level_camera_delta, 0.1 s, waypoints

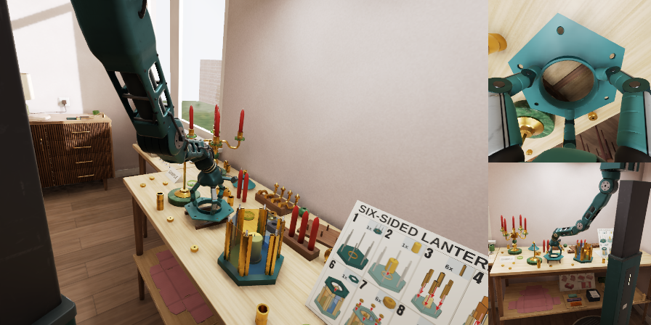R -91 487 876, 0 100 0, -62 0 -79, 90, tips 0 -56 153, 45 26 152, -45 26 152. Base. Camera 544, 3 33 95, 100 -9 0

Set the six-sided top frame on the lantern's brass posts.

R500469500500510500485t500524497i467480490m533481491 B500500501
